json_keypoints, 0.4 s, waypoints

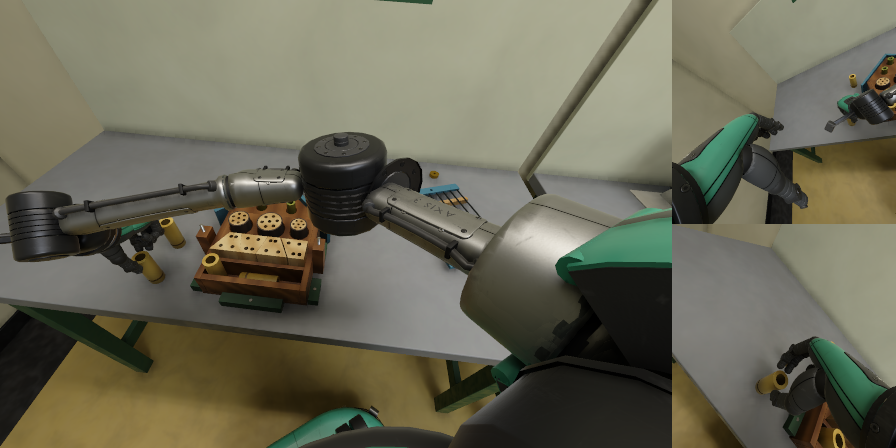R 532 132 78, 0 1 -100, 97 -24 0, 34, tips 15 23 125, 24 71 125, 6 72 125, -10 40 66, -22 39 59. L 410 331 396, 0 0 -100, -99 16 0, 96, tips 15 12 123, 21 -106 124, 4 -106 125, -13 -107 122, -28 -104 102. Base. Head -28 43. Camera 114 -38 505, 58 -34 -74, -46 -88 4
{"right": {"points": [532.3, 131.4, 198.3, 506.3, 138.7, 78.3, 558.5, 125.7, 78.3], "thumb": [15.2, 22.7, 124.7], "index": [23.6, 71.3, 125.5], "middle": [6.4, 71.8, 125.0], "ring": [-9.8, 40.0, 65.9], "little": [-21.6, 39.0, 59.5]}, "left": {"points": [409.3, 331.1, 516.5, 352.4, 340.3, 396.3, 466.9, 321.4, 396.7], "thumb": [15.1, 12.0, 123.1], "index": [21.1, -105.7, 124.2], "middle": [4.0, -106.2, 125.3], "ring": [-12.5, -106.9, 121.5], "little": [-28.1, -104.4, 102.2]}, "base": [0.0, 0.0, 0.000], "head": [-0.486, 0.750]}

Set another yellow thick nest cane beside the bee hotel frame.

{"right": {"points": [532.4, 131.2, 196.8, 508.7, 138.0, 76.9, 556.3, 126.1, 76.8], "thumb": [15.2, 25.9, 124.5], "index": [23.7, 68.0, 126.0], "middle": [6.4, 68.6, 125.6], "ring": [-9.9, 40.0, 66.9], "little": [-20.6, 39.0, 59.5]}, "left": {"points": [409.3, 331.0, 516.4, 352.4, 340.3, 396.2, 466.8, 321.4, 396.6]}, "base": [0.0, -0.1, 0.000]}
